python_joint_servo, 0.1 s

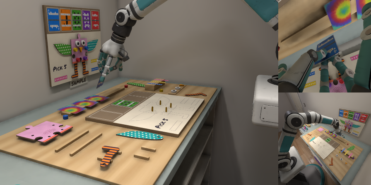R joints 5 37 83 5 36 -16, 779 -53 123, 42 1 -91, 90 13 42, 1, tips 0 -4 147, 102 -33 137, 7 9 147, -6 8 147, -102 -33 138. Torso joints 642. Base. Camera 171 903 336, 40 -88 -27, -91 -42 0
arm.servo_j([0.091, 0.641, 1.447, 0.084, 0.621, -0.282])
arm.gripper.move(0.001)
arm.move_thumb(0.000, -0.004, 0.147)
arm.move_index(0.102, -0.033, 0.137)
arm.move_middle(0.007, 0.009, 0.147)
arm.move_ring(-0.006, 0.008, 0.147)
arm.move_little(-0.102, -0.033, 0.138)
torso.move(0.642)
base.move(0.000, 0.000, 0.000)

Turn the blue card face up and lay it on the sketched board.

arm.servo_j([0.045, 0.596, 1.515, 0.040, 0.599, -0.543])
arm.gripper.move(0.000)
arm.move_thumb(0.000, 0.002, 0.143)
arm.move_index(0.097, -0.032, 0.141)
arm.move_middle(0.004, 0.005, 0.144)
arm.move_ring(-0.003, 0.004, 0.144)
arm.move_little(-0.099, -0.032, 0.140)
